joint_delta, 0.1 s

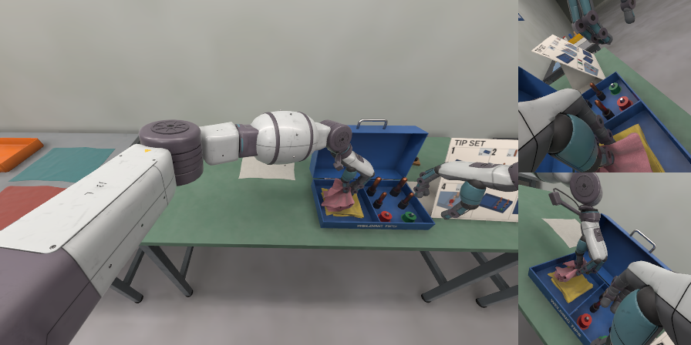R joints 140 102 -120 125 -102 54 -172, 530 -484 214, 0 0 -100, 95 30 0, 55, tips 21 20 153, 30 95 155, 6 96 154. L joints 102 1 -95 71 97 -47 -27, 681 -338 96, 0 -1 -100, 1 100 -1, 0, tips 21 -47 154, 34 -62 155, 5 -62 155. Torso joints 479. Base. Head 0 44. Camera 198 0 646, 72 0 -69, 0 -100 0

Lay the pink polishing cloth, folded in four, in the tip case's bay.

R500500500500500500500500t500499500i499500500m500500500 L491486499482494505496500t502472489i495516493m501508495 B500500500
